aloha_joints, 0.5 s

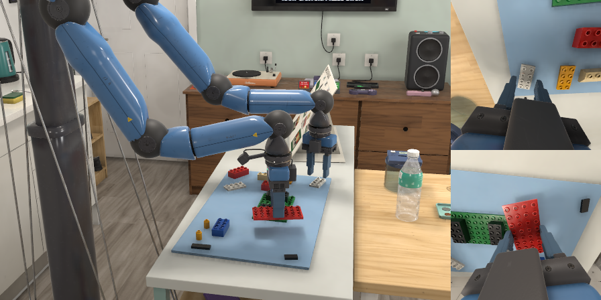R joints -16 23 79 0 -101 0, 554 -80 72, 1 0 -100, 27 -96 0, 57. L joints 4 32 59 0 -91 -108, 623 250 49, 0 0 -100, -97 25 0, 40. Torso joints 764. Base. Camera 783 -1384 700, -25 91 -33, 96 26 -2
[0.063, 0.566, 1.030, -0.003, -1.595, -1.888, 0.42, -0.279, 0.394, 1.381, 0.000, -1.768, 0.008, 0.60, 0.764, 0.000, 0.000, 0.000]

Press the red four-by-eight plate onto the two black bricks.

[0.063, 0.565, 1.032, -0.003, -1.595, -1.888, 0.42, -0.398, 0.414, 1.361, 0.000, -1.770, -0.483, 0.49, 0.764, 0.000, 0.000, 0.000]
